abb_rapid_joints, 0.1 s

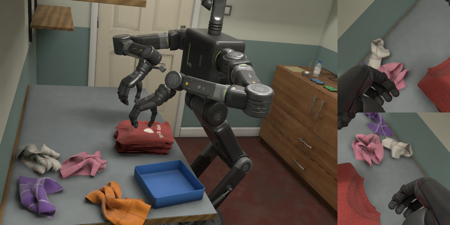R joints 79 22 -85 123 44 -91 81, 385 21 174, 0 0 -100, 96 29 0, 36, tips 15 21 124, 21 72 125, 4 73 125, -12 73 122, -28 75 109. L joints 78 73 -82 127 63 -57 37, 414 243 174, 0 0 -100, -92 39 0, 36, tips 15 -21 124, 21 -72 125, 4 -73 126, -13 -73 121, -28 -75 109. Torso joints 343. Base. Camera 932 1395 784, -44 -81 -40, -90 42 13
T_ROB_R: MoveAbsJ [79.0,21.6,-85.5,122.8,44.1,-90.7,81.3], vmax, fine, tool0;
T_ROB_R: g_MoveTo 36.2;
T_ROB_R: Set_thumb [15.3,21.4,124.2];
T_ROB_R: Set_index [20.9,72.4,125.1];
T_ROB_R: Set_middle [4.4,72.9,125.4];
T_ROB_R: Set_ring [-12.4,72.8,121.5];
T_ROB_R: Set_little [-27.5,75.0,109.4];
T_ROB_L: MoveAbsJ [77.6,72.9,-82.1,127.1,62.8,-57.4,37.4], vmax, fine, tool0;
T_ROB_L: g_MoveTo 36.2;
T_ROB_L: Set_thumb [15.0,-21.3,124.2];
T_ROB_L: Set_index [21.2,-72.3,125.3];
T_ROB_L: Set_middle [3.8,-72.7,125.5];
T_ROB_L: Set_ring [-12.7,-72.7,121.4];
T_ROB_L: Set_little [-27.7,-74.8,109.2];
Set_torso [342.6];
Set_base [0.0,0.0,0.0];

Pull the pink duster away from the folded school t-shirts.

T_ROB_R: MoveAbsJ [79.1,21.5,-85.5,123.7,44.0,-91.5,82.0], vmax, fine, tool0;
T_ROB_R: g_MoveTo 36.0;
T_ROB_R: Set_thumb [15.1,21.8,124.3];
T_ROB_R: Set_index [21.2,73.2,125.7];
T_ROB_R: Set_middle [5.0,73.2,124.8];
T_ROB_R: Set_ring [-12.3,72.5,121.2];
T_ROB_R: Set_little [-27.7,75.3,108.7];
T_ROB_L: MoveAbsJ [77.6,73.6,-82.0,128.2,62.5,-57.5,37.9], vmax, fine, tool0;
T_ROB_L: Set_thumb [15.2,-20.9,124.2];
T_ROB_L: Set_index [21.2,-72.7,125.5];
T_ROB_L: Set_middle [3.8,-72.6,125.6];
T_ROB_L: Set_ring [-12.4,-72.9,122.0];
T_ROB_L: Set_little [-27.0,-75.3,108.8];
Set_base [28.1,-1.3,0.1];
